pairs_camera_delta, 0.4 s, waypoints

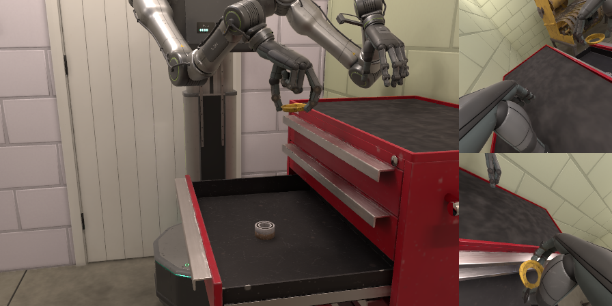R 160 -119 1033, 8 97 25, 90 4 -43, 55, tips 18 17 148, 28 90 149, 7 91 149, -12 51 67, -26 50 61. L 439 -220 1251, 1 96 27, -22 -26 94, 114, tips 18 13 147, 25 -124 148, 5 -124 149, -15 -125 145, -33 -123 122. Camera 501, -1 -96 -26

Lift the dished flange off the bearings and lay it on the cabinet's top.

R: position x=+122 y=-19 z=+31 rotation rx=-1.5 ry=-22.4 rz=-8.5 grip=-15 thumb thumb_x=+0 thumb_y=+12 thumb_z=-1 index index_x=-1 index_y=-5 index_z=+0 middle middle_x=+0 middle_y=-6 middle_z=-1 ring ring_x=+0 ring_y=+0 ring_z=+0 little little_x=+0 little_y=+0 little_z=+0 | L: position x=+0 y=+0 z=+0 rotation rx=+0.0 ry=+0.1 rz=+0.0
